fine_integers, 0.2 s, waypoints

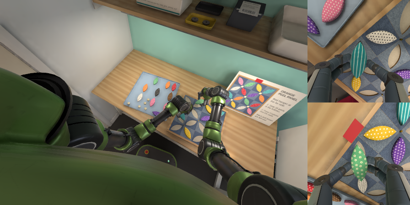R 632 -183 82, 0 0 -100, -80 -60 0, 33, tips 0 -24 144, 12 25 146, -12 26 146. L 466 -69 82, 0 0 -100, 60 -80 0, 33, tips 0 25 145, 12 -25 147, -12 -25 146. Base. Camera 97 24 881, 43 16 -89, 35 -94 0
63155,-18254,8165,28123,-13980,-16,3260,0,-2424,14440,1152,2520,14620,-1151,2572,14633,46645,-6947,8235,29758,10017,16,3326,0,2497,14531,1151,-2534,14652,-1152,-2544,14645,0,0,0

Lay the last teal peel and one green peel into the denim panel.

62955,-18447,8245,28275,-13798,15,1727,0,-1213,14047,1151,1420,14321,-1152,1381,14319,46468,-7111,8296,29774,10014,51,1861,0,1550,14299,1151,-1757,14454,-1152,-1825,14451,-20,-14,-1
